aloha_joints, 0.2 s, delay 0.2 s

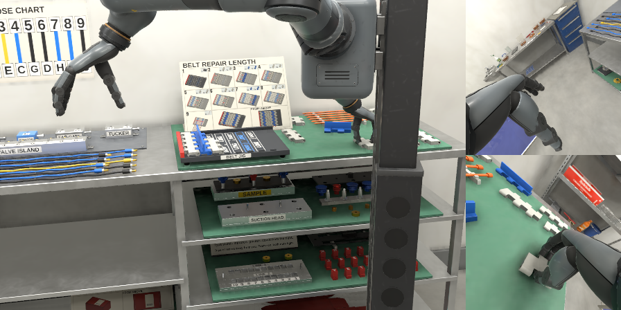R joints 1 112 -92 123 -123 42 17, -57 -467 28, 0 -1 -100, -94 -34 0, 32, tips 16 23 123, 26 72 124, 6 72 124, -14 68 121. L joints 63 107 -60 105 -98 61 -135, 542 404 351, 0 0 -100, -92 -39 0, 96, tips 17 13 122, 29 -106 123, 6 -107 125, -18 -107 121. Torso joints 768. Base. Camera 38 1457 598, 19 -93 -31, -98 -18 -3
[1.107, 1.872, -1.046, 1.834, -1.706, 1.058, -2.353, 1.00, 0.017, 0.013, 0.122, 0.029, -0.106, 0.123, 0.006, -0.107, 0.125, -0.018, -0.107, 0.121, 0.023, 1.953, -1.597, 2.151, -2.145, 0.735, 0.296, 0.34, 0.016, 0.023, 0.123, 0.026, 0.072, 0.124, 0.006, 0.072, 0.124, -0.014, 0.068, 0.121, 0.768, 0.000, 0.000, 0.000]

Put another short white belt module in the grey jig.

[1.108, 1.871, -1.046, 1.833, -1.706, 1.059, -2.353, 1.00, 0.017, 0.013, 0.122, 0.029, -0.106, 0.123, 0.006, -0.107, 0.125, -0.018, -0.107, 0.121, 0.032, 2.168, -1.563, 2.285, -2.023, 0.729, 0.162, 0.18, 0.018, 0.041, 0.119, 0.025, 0.061, 0.121, 0.006, 0.068, 0.123, -0.015, 0.066, 0.120, 0.768, 0.000, 0.000, 0.000]
